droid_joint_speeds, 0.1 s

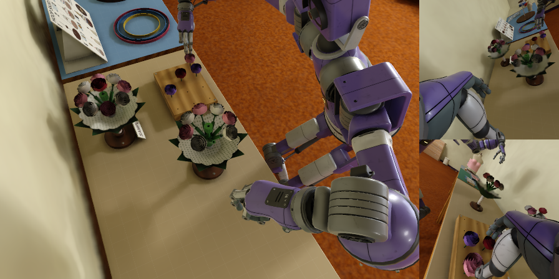R joints 105 77 -87 67 -34 82 80, 456 -413 144, 6 28 -96, 17 94 28, 67, tips 15 6 125, 23 87 126, 7 88 126, -10 40 66. L joints 101 81 -19 90 106 -108 -22, 395 435 423, 0 0 -100, -77 64 0, 80, tips 15 1 124, 24 -94 125, 6 -94 125, -10 -40 66. Torso joints 377. Base. Camera 531 625 984, -9 -55 -83, -99 15 0

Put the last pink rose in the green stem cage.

[-0.02, -0.01, 0.00, -0.04, 0.04, 0.02, -0.03, 0.31, 0.000, 0.000, 0.000, 0.000, 0.000, 0.000, 0.000, 0.000, 0.000, 0.000, 0.000, 0.000, 0.00, 0.00, 0.00, 0.00, 0.00, 0.00, 0.00, 0.17, 0.000, 0.000, 0.000, 0.000, 0.000, 0.000, 0.000, 0.000, 0.000, 0.000, 0.000, 0.000, 0.000, 0.000, 0.000, 0.00]
